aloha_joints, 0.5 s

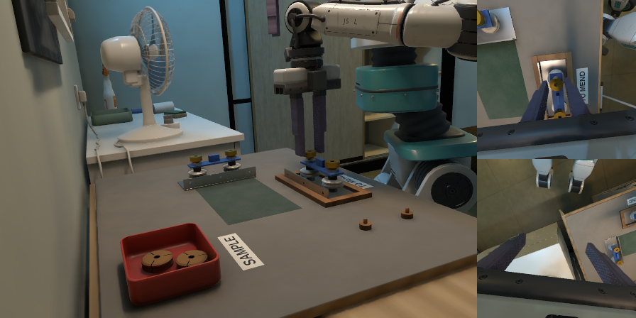R joints 131 10 -94 85 -50 97 -104, 372 8 353, 0 0 -100, 0 100 0, 128. L joints -28 76 32 133 82 -101 157, 287 392 88, 0 0 -100, -85 -53 0, 35. Torso joints 316. Base. Camera 295 1189 273, 17 -95 -24, -98 -16 -8
[-0.497, 1.321, 0.558, 2.319, 1.439, -1.756, 2.737, 0.27, 2.287, 0.175, -1.640, 1.476, -0.874, 1.693, -1.822, 1.00, 0.316, 0.000, 0.000, 0.000]

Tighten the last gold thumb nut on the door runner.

[-0.497, 1.321, 0.559, 2.319, 1.439, -1.756, 2.700, 0.00, 2.287, 0.176, -1.640, 1.476, -0.874, 1.693, -1.822, 1.00, 0.316, 0.000, 0.000, 0.000]
